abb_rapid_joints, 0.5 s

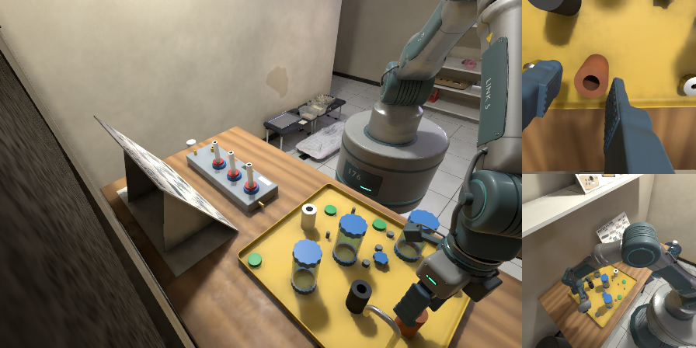R joints -36 38 93 -1 48 -39, 512 345 93, 0 -1 -100, -97 26 -1, 48. Torso joints 142. Base. Camera 857 328 569, -47 -61 -64, -77 63 -4
MoveAbsJ [-35.8,38.4,93.1,-0.6,48.4,-38.8], vmax, fine, tool0;
g_MoveTo 47.5;
Set_torso [142.0];
Set_base [0.0,0.0,0.0];

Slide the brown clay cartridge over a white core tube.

MoveAbsJ [-35.8,42.0,93.7,-0.7,44.1,-38.8], vmax, fine, tool0;
